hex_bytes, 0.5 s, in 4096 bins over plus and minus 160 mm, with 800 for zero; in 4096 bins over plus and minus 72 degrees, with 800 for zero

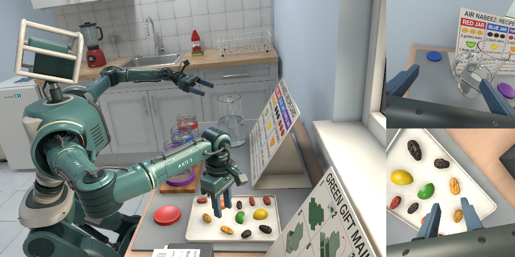R 14 557 719, 0 100 1, -65 0 -76, 37. L 12 420 1423, 86 36 -37, -39 0 -92, 110. Base. Camera 637, -5 39 92, 99 12 0

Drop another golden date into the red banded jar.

8918798667F780780FA9B80080080080080080000B800800800
